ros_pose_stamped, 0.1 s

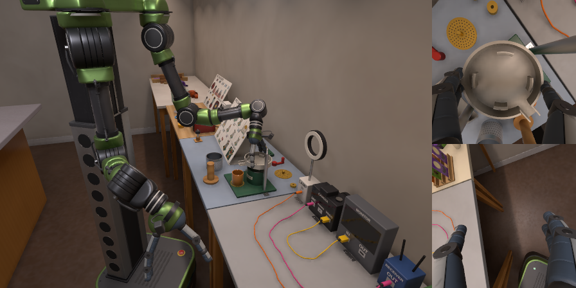R 461 -519 200, 36 -36 -86, -89 -42 -19, 126, tips 0 -75 146, 12 74 147, -12 74 147. L 563 196 135, 16 -4 -99, -23 -97 0, 126, tips 0 71 146, 12 -73 147, -12 -72 146. Base. Camera 679 -938 745, -25 87 -43, 96 27 0
right_pose: {position: {x: 0.4605, y: -0.5188, z: 0.2000}, orientation: {x: 0.803, y: -0.535, z: 0.258, w: 0.055}}
right_gripper: {position: 0.1261}
right_thumb: {thumb_x: 0.0000, thumb_y: -0.0749, thumb_z: 0.1456}
right_index: {index_x: 0.0115, index_y: 0.0737, index_z: 0.1467}
right_middle: {middle_x: -0.0115, middle_y: 0.0736, middle_z: 0.1467}
left_pose: {position: {x: 0.5634, y: 0.1965, z: 0.1350}, orientation: {x: 0.990, y: -0.116, z: 0.084, w: 0.009}}
left_gripper: {position: 0.1261}
left_thumb: {thumb_x: 0.0000, thumb_y: 0.0707, thumb_z: 0.1458}
left_index: {index_x: 0.0115, index_y: -0.0729, index_z: 0.1468}
left_middle: {middle_x: -0.0115, middle_y: -0.0722, middle_z: 0.1462}
base: {forward: 0.0000, left: 0.0000, turn_left: 0.000}

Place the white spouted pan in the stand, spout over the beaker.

right_pose: {position: {x: 0.4604, y: -0.5186, z: 0.2001}, orientation: {x: 0.803, y: -0.535, z: 0.258, w: 0.054}}
left_pose: {position: {x: 0.5636, y: 0.1961, z: 0.1314}, orientation: {x: 0.989, y: -0.115, z: 0.093, w: 0.013}}
left_gripper: {position: 0.1116}
left_thumb: {thumb_x: 0.0000, thumb_y: 0.0400, thumb_z: 0.1507}
left_index: {index_x: 0.0115, index_y: -0.0492, index_z: 0.1525}
left_middle: {middle_x: -0.0115, middle_y: -0.0443, middle_z: 0.1521}
base: {forward: 0.0000, left: -0.0001, turn_left: 0.000}
